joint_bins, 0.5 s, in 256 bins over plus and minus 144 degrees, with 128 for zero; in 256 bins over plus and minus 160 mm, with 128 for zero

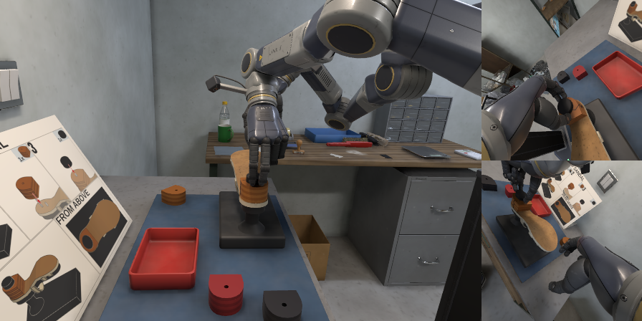R joints 80 66 -58 117 80 -91 -1, 407 -288 1079, 0 0 -100, 88 48 0, 69, tips 15 5 125, 24 89 125, 6 89 125, -10 40 67, -21 39 60. L joints -18 106 -117 58 106 -112 160, 460 -28 1038, 0 0 -100, 3 -100 0, 33, tips 14 -22 125, 24 -70 125, 6 -70 125, -10 -43 56, -22 -42 51. Torso joints 612. Base. Camera 538 547 1252, -8 -95 -31, -100 7 4

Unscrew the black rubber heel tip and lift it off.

128 128 128 128 128 128 128 183 128 128 128 128 128 128 128 128 128 128 128 128 128 128 128 133 133 129 146 117 140 110 112 128 131 128 128 123 128 128 124 128 128 129 131 128 129 131 128 128 128 128
